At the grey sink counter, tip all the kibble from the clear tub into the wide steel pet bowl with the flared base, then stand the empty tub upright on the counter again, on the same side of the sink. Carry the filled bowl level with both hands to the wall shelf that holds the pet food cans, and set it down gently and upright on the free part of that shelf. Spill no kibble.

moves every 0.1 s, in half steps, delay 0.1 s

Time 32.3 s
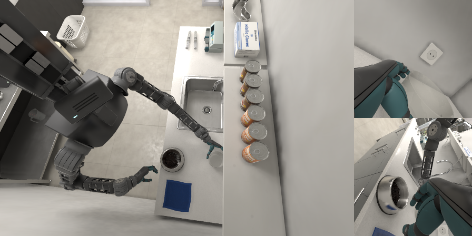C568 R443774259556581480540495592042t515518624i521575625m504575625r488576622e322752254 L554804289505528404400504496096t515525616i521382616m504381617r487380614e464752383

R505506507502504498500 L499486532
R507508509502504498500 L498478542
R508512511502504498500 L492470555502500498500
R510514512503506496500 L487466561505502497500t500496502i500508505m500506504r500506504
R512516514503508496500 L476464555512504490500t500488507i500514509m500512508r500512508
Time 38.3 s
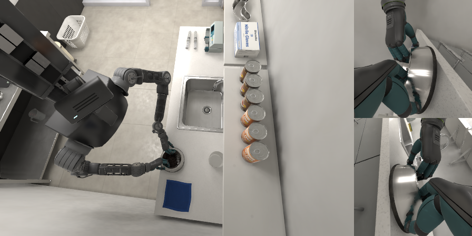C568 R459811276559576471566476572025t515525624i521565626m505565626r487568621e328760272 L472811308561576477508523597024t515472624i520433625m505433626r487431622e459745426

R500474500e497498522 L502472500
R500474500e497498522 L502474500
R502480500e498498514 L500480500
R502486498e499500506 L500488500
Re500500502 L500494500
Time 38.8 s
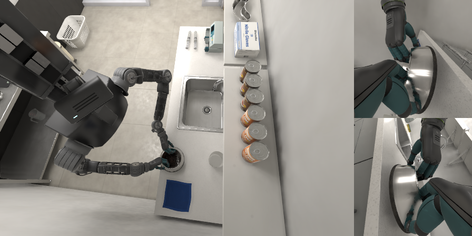C568 R459806276559576471566476572025t514525624i520565626m504565626r487567621e327759275 L472805308561576477508523597024t515472624i521433625m505433626r487431622e461743427

hold
L500498500
R500500500500502500500
hold
hold
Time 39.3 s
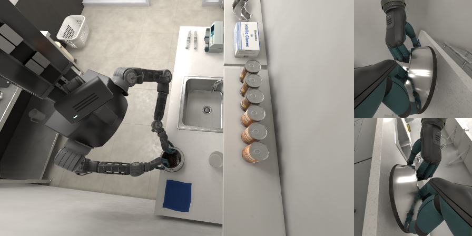C568 R459805276558576471566477571025t514525624i520565626m504565626r487567621e327759276 L472805308561576477508523597024t515472624i520433625m505433626r487431622e461743427

hold
hold
hold
hold
hold
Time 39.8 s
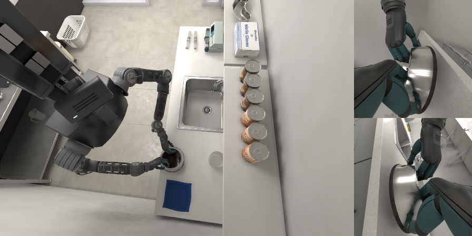C568 R459805276558576471566477571025t514525624i520565626m504565626r487567621e327759276 L472805308561576477508523597024t515472624i521433625m505433626r487431622e461743427

hold
hold
Lm500511496r501506498
R500496498 L500496500
R502490498 L502490498
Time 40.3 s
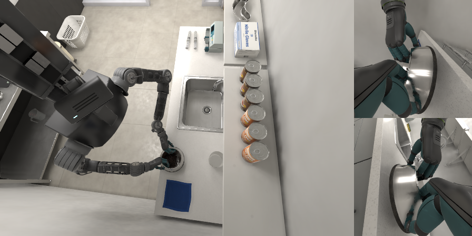C568 R459805276558576471566477571025t514525624i520565626m504565626r487567621e327759276 L472805308561576477508523597024t515472624i521433625m504433626r487432622e461743427

R507482497 L507482497
R511472495 L511470495
R515458494 L515458494498500500500
R519444493500502498500e514506490 L519444493e526476504
R523434491e518508488 L525432492498502498500e532470503
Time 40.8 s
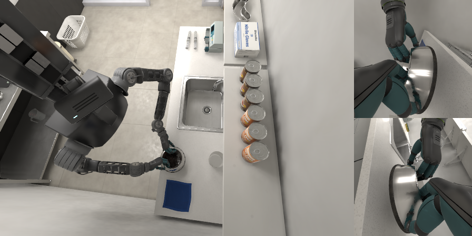C568 R461798275558576471566477571025t514525624i520565626m504565626r487567621e329760277 L474798307561576477508523597024t515473624i521433625m504433625r488432622e463741427

R528424488500504498500e526510490 L528422488e532466503
R530416488e533512479 L530416488496502499500e532464501
R530414488 L532414488
R530414488500502498500 L532414488
R528416490e550512477 L530414488498502498500r500504499
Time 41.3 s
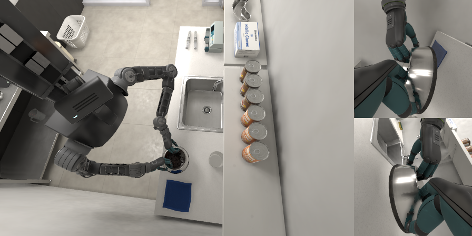C568 R468777272559575470567476570025t514525624i520565626m504565626r487567621e336763272 L482777304561575475510524597024t515473624i521433625m504433626r488432622e472732428

R528416488500504500500e556510464 L530414488
R529414484e563510471 L529412484
R529414484500502498500e567510481 L528412486498500500500
R525414483e571506472 L527412484
R523412481e572496446 L525412481498502500500
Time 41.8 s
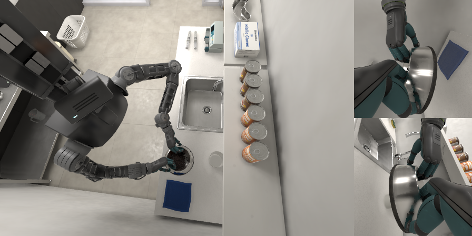C568 R474757270559575468568476569025t514525624i520565626m504565626r487567621e351766266 L488757301561575475511524596024t515472624i521433625m504433626r487431622e480722426

R522410477500502500500e577490444 L524408477
R522410475e583488459 L522408477
R522410475 L522408477
R520410475 L520408477
R520410475 L520408475
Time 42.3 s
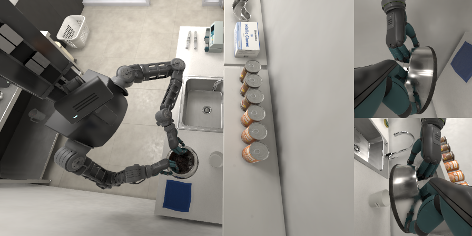C568 R480731264559574468568476569024t514525624i520565626m504565626r487567621e372763254 L495731294561575474512524596024t515472624i521433625m504433626r487431622e488712419

R520410475 L520408475
R520410475e579450443 L522408475
R520408475500502500500e573444442 L520408477
R520410473t504535487i500479493m500487495e575442458 L518408474
R520410475e574444474 L522408477
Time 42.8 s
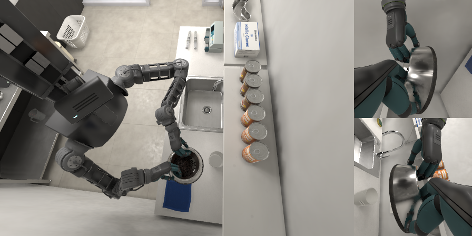C568 R485708257558574468569476569024t514525624i520565626m504565626r487567621e393752242 L499707288561575474512524596024t515472624i521433625m504433626r487431622e494702410

R520410475e570440478 L522410477
R522412473e566436479 L522410475
R526420471e551432469 L526418473
R533428468e535430456 L533426470
R539438465e527434464 L541436468
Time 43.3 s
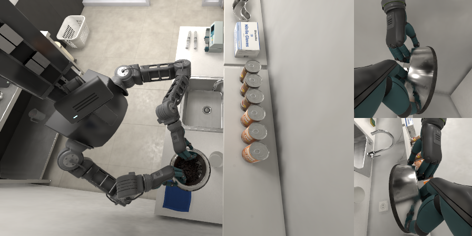C568 R491685251558575468569476569024t514526624i521565626m504565626r487567621e411736235 L505685281561575474512524596024t515472624i521433625m504433626r487431622e498691399

R548450462e527446482 L548448464m500512495
R558464462e527458494 L556462464
R565476459500500498500 L562474460496498497500
R569488457 L568486461
R571494458 L572492462
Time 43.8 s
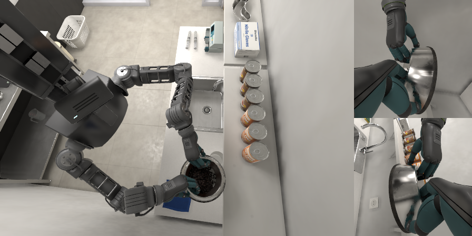C568 R505675241559575468568476569024t514526624i521565626m504565626r487567621e418722230 L519675271561575474512524596024t515472624i520433625m504433626r487431622e499685388

R572500460e510484503 L576498462498498500500e497490463
R572502460500500500500e521468507 L576500462
R574504462e518462501 L576502464
R574504462e512454490 L576502464
R574506460500500498500 L574504464
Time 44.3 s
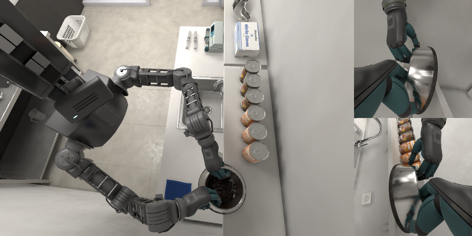C568 R524674231559575469568476569024t514526624i521565626m504565626r487567621e423712230 L537674261561575475511524597024t514472624i520433625m504433626r487431622e498682378

R572506462 L574504464496498499500
R572508466e518448503 L573506468
R567508467e516444502 L569506470498498498500
R559510468498500500500 L561506472498498498500
R550510477 L553508479
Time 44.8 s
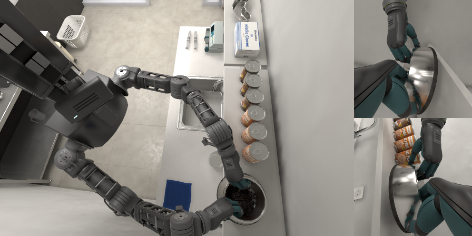C568 R542676221559575470567475570024t514526624i521565626m504565626r487567621e428699230 L555676252561575475511524597024t514472624i520433625m504433626r487431622e494679364

R538512485 L544508488
R530510488 L533508493
R519508493 L523506497
R511508495 L514506500
hold
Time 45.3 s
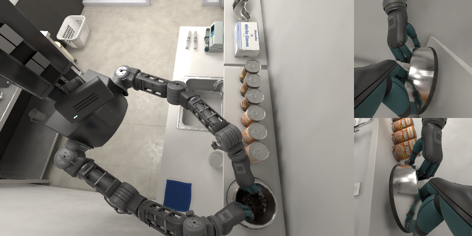C568 R550678218559574470567476570024t514526624i521565626m504565626r487566621e432690235 L563678249561575475511524597024t514472624i520433625m504433626r487431622e490677354

L504502503498498500500
L504500503
hold
hold
hold
